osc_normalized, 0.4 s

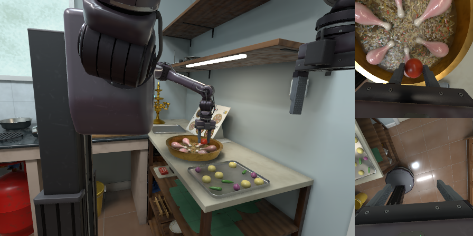R 421 -291 374, 0 0 -100, 0 -100 0, 110. L 446 392 99, 0 0 -100, 100 2 0, 44. Base. Camera 120 -542 410, 17 97 -19, 99 -16 5

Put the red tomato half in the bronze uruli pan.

[-0.002, 0.003, 0.001, 0.000, 0.000, 0.000, -1.00, -0.192, 0.409, -0.232, -0.006, 0.001, 0.220, 0.25, 0.000, 0.000, 0.000]
